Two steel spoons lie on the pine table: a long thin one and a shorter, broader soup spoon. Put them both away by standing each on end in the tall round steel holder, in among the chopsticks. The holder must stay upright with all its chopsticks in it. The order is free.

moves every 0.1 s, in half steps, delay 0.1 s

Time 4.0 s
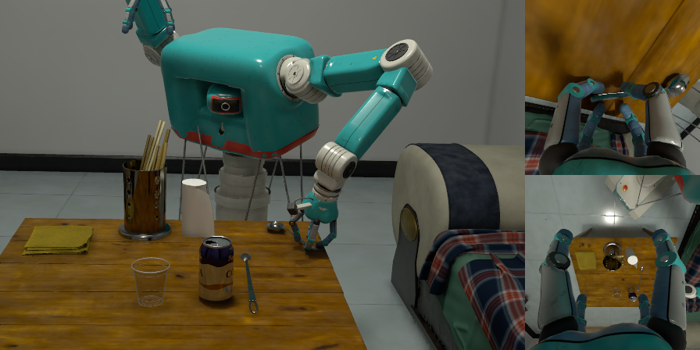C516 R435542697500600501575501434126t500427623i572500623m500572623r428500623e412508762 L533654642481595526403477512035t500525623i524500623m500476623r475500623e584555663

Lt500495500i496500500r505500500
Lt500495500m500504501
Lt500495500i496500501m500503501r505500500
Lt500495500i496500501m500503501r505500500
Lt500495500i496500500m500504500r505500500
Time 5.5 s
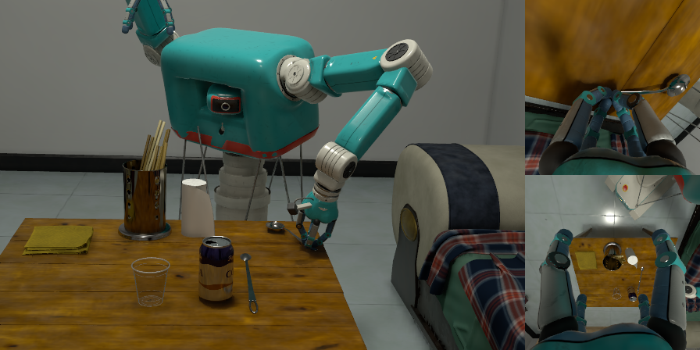C516 R435542697500600501575501434126t500427623i572500623m500572623r428500623e412508762 L533654642481595526403477512004t500506625i511500626m500489625r492500625e584555663

L499480502
L500464500
L502452501r506500497
L502440501t500497498
L502430501r505500497
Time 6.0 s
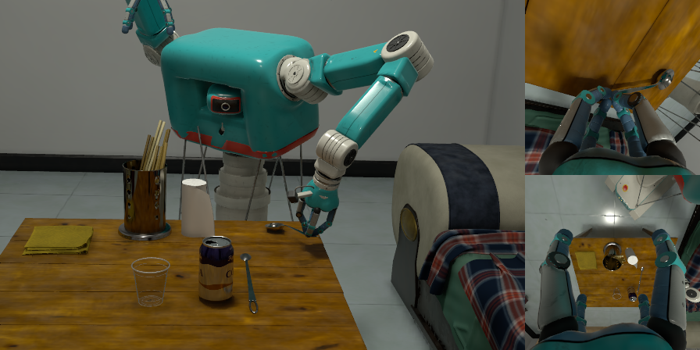C516 R435542697500600501575501434126t500427623i572500623m500572623r428500623e412508762 L533646642481595526403477512003t500506623i511500624m500489624r492500623e584550665

L502424501
L499426502
L499438502
L502452501
L502472501
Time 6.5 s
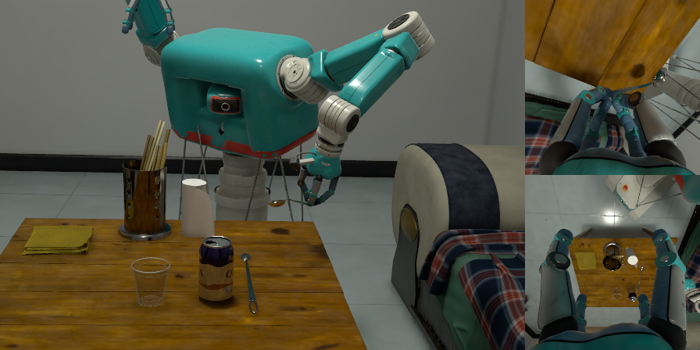C516 R435542697500600501575501434126t500427623i572500623m500572623r428500623e412508762 L532628642481595526403477512003t500506623i511500624m500489624r492500623e585539672

Lt500498498
Lr504500497
L500498500
Lr504500498
L499494502500498500500
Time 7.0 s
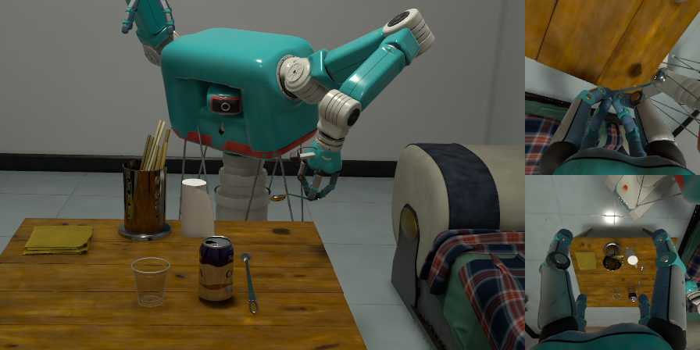C516 R435542697500600501575501434126t500427623i572500623m500572623r428500623e412508762 L533626642481595526403477512004t500506622i511500624m500489624r492500623e586538674

L488486505502490496500
L474476506505480491500
L460464510507472488500
L449454514509464484500r504500498
L441446516512458482500
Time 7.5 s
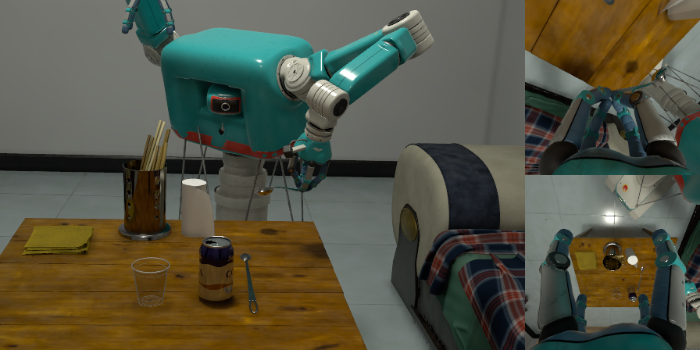C516 R435542697500600501575501434126t500427623i572500623m500572623r428500623e412508762 L524619644484595527401486490004t500506622i511500624m500489624r492500623e585539672

L436442518513454480500
L434442517511452479500
L434442517511452479500
L436442518511450479500e463558446
L436442518511450479500t500498499e445546445
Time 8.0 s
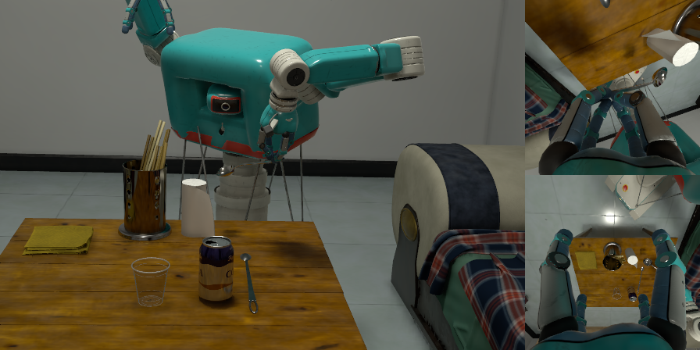C516 R435542697500600501575501434126t500427623i572500623m500572623r428500623e412508762 L508605648490595531412507452004t500506622i511500624m500489624r492500623e581550662

L433440518513452480500r503500498
L433442518513452480500
L436446518511452479500
L436450518512452477500
L434456517514452478500
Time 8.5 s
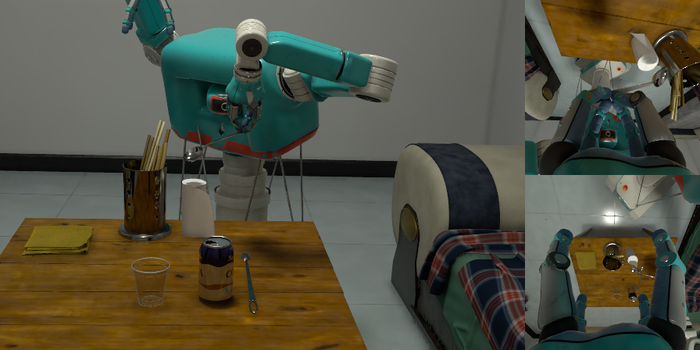C516 R435542697500600501575501434126t500427623i572500623m500572623r428500623e412508762 L489590653494593537446529421004t500506622i511500624m500489624r492500623e563560648

L434462517511452479500
L436468518511452479500t500499498
L436474518511452479500
L436478518511452479500
L436480518511452479500
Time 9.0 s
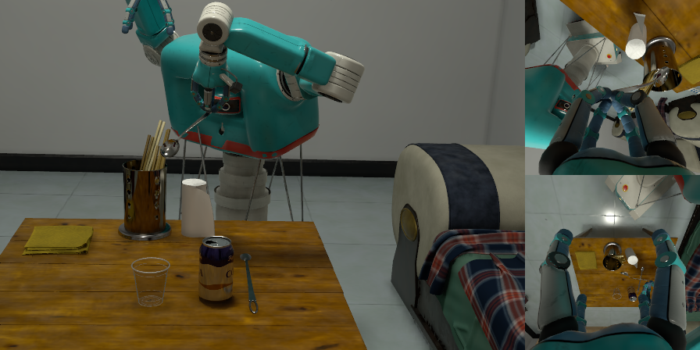C516 R435542696500600501575501434126t500427623i572500623m500572623r428500623e412508762 L471581657495589545494545411004t500507621i511500624m500489624r492500622e542560643

L436482518511452479500
L434482517510452481500
L434482517510452481500
L436480518511452479500
L438482519511452479500
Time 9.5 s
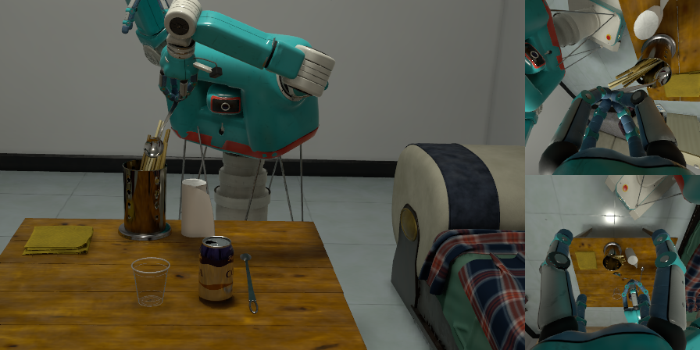C516 R435542697500600501575501434126t500427623i572500623m500572623r428500623e412508762 L452577662491585551542550424004t500507621i511500624m500489624r492500622e526557642

L438484519511454479500
L441484516510456481500
L447488514509460484500
L462500511507472488500
L478512506506482494500
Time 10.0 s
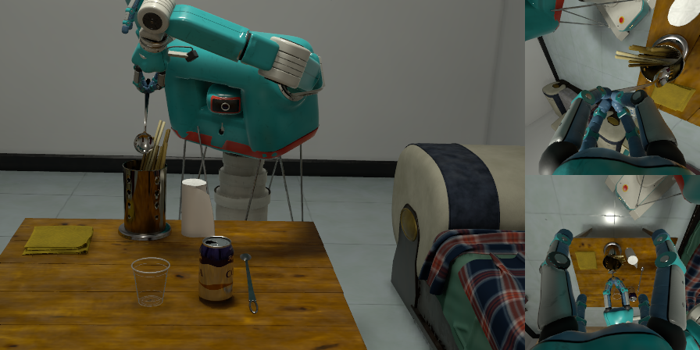C516 R435542697500600501575501434126t500427623i572500623m500572623r428500623e412508762 L436574666485583554577545453004t500507621i511500624m500489624r492500622e513553645

L490510501502490496500
hold
L501496503
hold
L502498501501502503500
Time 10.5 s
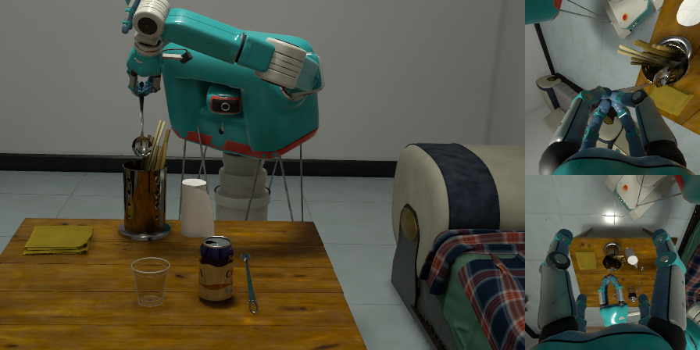C516 R435542697500600501575501434126t500427623i572500623m500572623r428500623e412508762 L434576666484582554580543459004t500507621i511500624m500489624r492500622e511553645

L505512498506504506500
L507528495510504507500
L505552491507504508500
L502572492
L502580492
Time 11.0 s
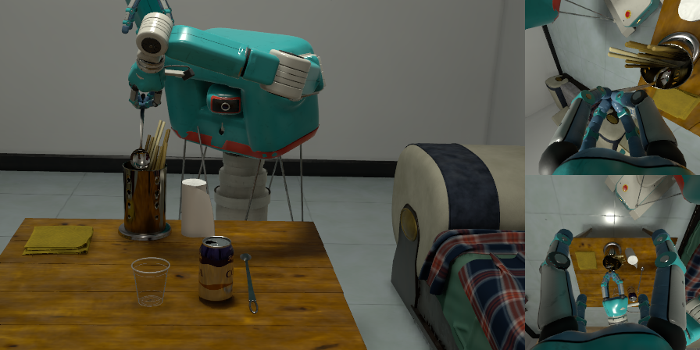C516 R435542697500600501575501434126t500427623i572500623m500572623r428500623e412508762 L435587665481578559577549459004t500507621i511500624m500489624r492500622e515561643

L500580491
L500576491500500500500
L501568494
L500550496
L499534497
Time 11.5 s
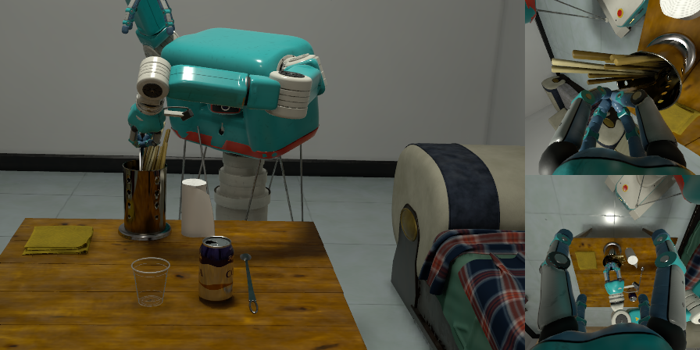C516 R435542696500600501575501434126t500427623i572500623m500572623r428500623e412508762 L435607662481578559577550459004t500507621i511500624m500489624r492500622e516571643

L501526498
L501522498
L501520498
L501518498
L501510498
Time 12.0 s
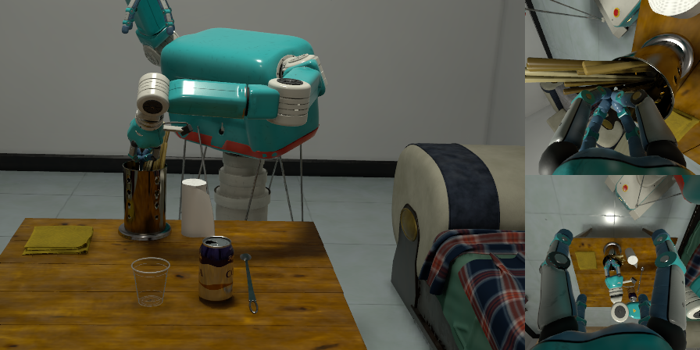C516 R435542697500600501575501434126t500427623i572500623m500572623r428500623e412508762 L435614662481578559577549459004t500507621i511500624m500489624r492500622e516574643

hold
L501496503
hold
hold
Lr502500498
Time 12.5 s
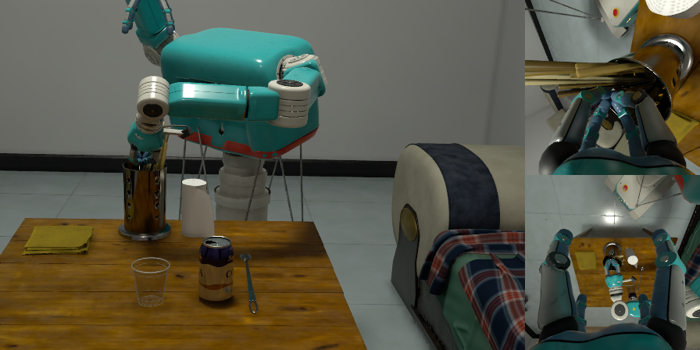C516 R435542697500600501575501434126t500427623i572500623m500572623r428500623e412508762 L435615662481578559577549459004t500507621i511500624m500489624r492500622e516575643

Lt500503500i496500497m500503497r498500499
Lt500510501i503500498m500497499r491500501
Lt500514501i507500499m500493499r486500502
Li508500500m500492500r488500502
Lt500506501i508500501m500492501r493500501
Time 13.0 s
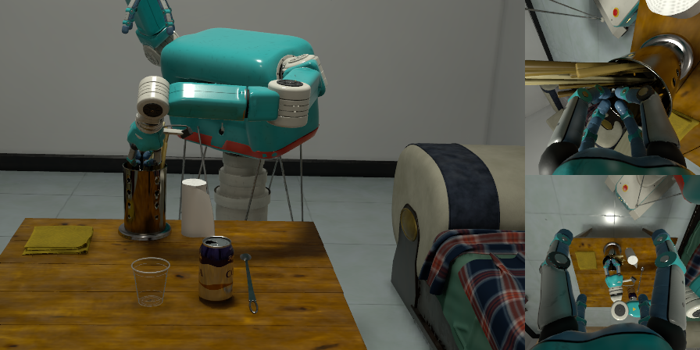C516 R435542697500600501575501434126t500427623i572500623m500572623r428500623e412508762 L435615662481578559577549459018t500517622i514500623m500486623r483500623e516575643

Li504500500m500496500r498500500
Lt500500501i501500500m500499500
Lt500499500r501500500
hold
Lr501500500
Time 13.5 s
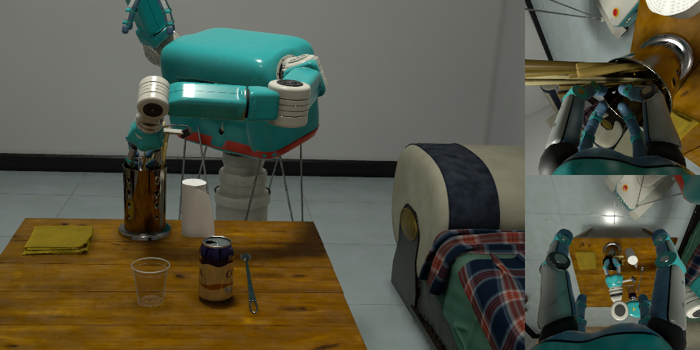C516 R435542697500600501575501434126t500427623i572500623m500572623r428500623e412508762 L435615662481578559577549459026t500520623i519500623m500481623r479500624e516574643

L501494498t500504500i505500500m500495500r496500500
L506478489t500506500i506500500m500494500r494500500
L511462479t500505500m500494500r495500499
L528462461494500499500
L546470445488502498500r499500500
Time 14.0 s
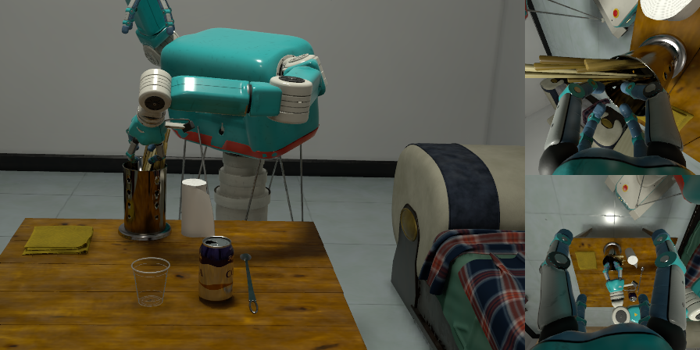C516 R435542697500600501575501434126t500427623i572500623m500572623r428500623e412508762 L438609656481579558577548458036t500525623i524500623m500476623r475500623e518571642

L566484436482504495500
L581500430476504494500
L588514429473504492500
L589524432473504492500
L588528434473504492500
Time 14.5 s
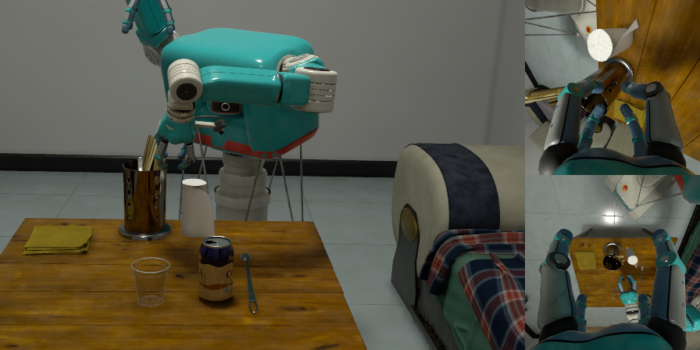C516 R435542697500600501575501434126t500427623i572500623m500572623r428500623e412508762 L457610639487590542577535447037t500525623i525500623m500475623r475500623e530566641

L588528434470504493500
L588528434470504493500
L587530436473504492500
L587536436473504492500
L583542438474504493500
